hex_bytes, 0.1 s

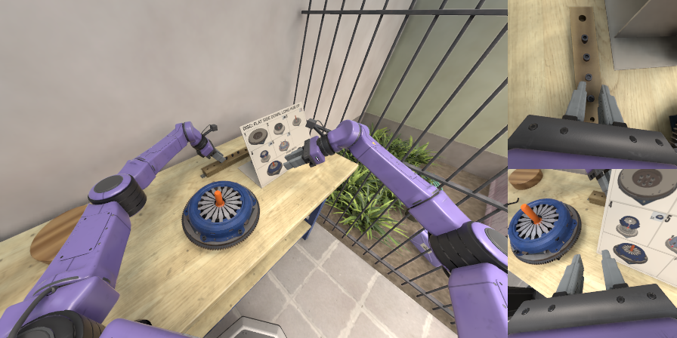R 126 398 468, -74 64 19, 24 0 97, 32. L -160 519 641, 52 82 25, 44 0 -90, 23. Base. Camera 1427, 0 68 73, 100 0 0

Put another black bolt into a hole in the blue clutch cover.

800800800800800800A7F7FB801803800800800C10800800800
